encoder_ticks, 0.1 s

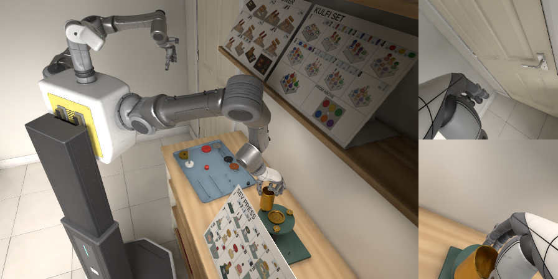R joints 18 119 -70 121 -148 37 -59, 287 -652 214, 0 1 -100, 54 -84 -1, 48, tips 13 18 134, 26 82 135, 7 83 135, -11 46 60. L joints 98 47 -71 91 -112 93 -97, 662 82 488, 0 0 -100, -94 -35 0, 104, tips 9 10 133, 25 -112 135, 6 -113 135, -11 -113 131. Torso joints 923. Base. Camera -555 -843 1083, 70 39 -59, 49 -87 1
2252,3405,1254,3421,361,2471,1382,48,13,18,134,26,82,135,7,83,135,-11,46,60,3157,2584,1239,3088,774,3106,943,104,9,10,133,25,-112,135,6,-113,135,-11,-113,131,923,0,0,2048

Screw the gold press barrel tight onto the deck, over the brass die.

2257,3403,1229,3346,437,2452,1365,34,14,44,128,25,70,133,7,70,132,-11,46,61,3157,2584,1239,3087,774,3106,942,104,9,10,133,25,-112,135,6,-113,135,-11,-113,131,923,0,0,2048
